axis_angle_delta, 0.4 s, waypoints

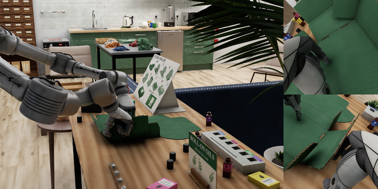R 572 -180 61, -20 18 -96, 97 19 -17, 28, tips 15 20 122, 16 82 123, 7 47 80, -11 44 71. L 662 49 17, 2 -2 -100, -20 98 -2, 60, tips 10 5 133, 14 -95 135, 7 -47 78, -11 -44 69. Base. Camera 329 -1430 571, 26 93 -26, 96 -27 -1

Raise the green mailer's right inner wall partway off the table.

right position: 0.2 -0.5 3.3; rotation: -0.62 0.00 0.79 9.9; gripper: 2.8; thumb: 0.0 0.0 0.0; index: 0.1 -0.1 0.0; middle: 0.0 0.0 0.0; ring: 0.0 0.0 -0.1
left position: -0.5 0.0 -2.1; rotation: 0.68 0.66 -0.32 1.7; gripper: 5.6; thumb: 0.1 -0.6 0.1; index: 0.3 -0.5 0.0; middle: 0.0 0.0 -0.1; ring: 0.0 0.0 0.0
base: 0.0 0.0 0.0
